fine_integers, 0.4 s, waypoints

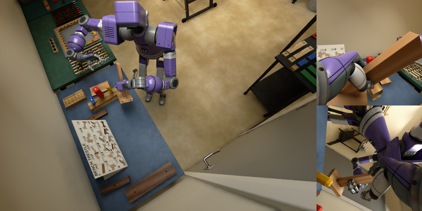R 308 -281 1101, 64 77 -4, -77 64 2, 60, tips 15 9 124, 21 84 125, 4 84 125, -13 85 122. L 386 -82 1068, -40 -50 -77, -62 76 -17, 13, tips 9 -22 124, 21 -49 125, 5 -52 126, -8 -53 121. Base. Camera 864 396 2111, -34 -15 -93, -25 97 -6
30822,-28085,110126,-6870,15060,6947,5956,1546,943,12396,2088,8379,12532,413,8419,12528,-1258,8481,12172,38564,-8212,106756,7712,-23897,4987,1308,864,-2247,12398,2114,-4911,12526,451,-5199,12575,-822,-5271,12099,0,0,0

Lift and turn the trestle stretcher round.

30791,-28077,110137,-6871,15056,6947,6007,1465,876,12417,2089,8457,12564,418,8419,12580,-1286,8425,12176,38149,-7836,105165,6946,-20997,5138,16,1764,-7647,9698,1703,-1756,10537,433,-4295,12070,-1022,-4071,11299,0,-1,0
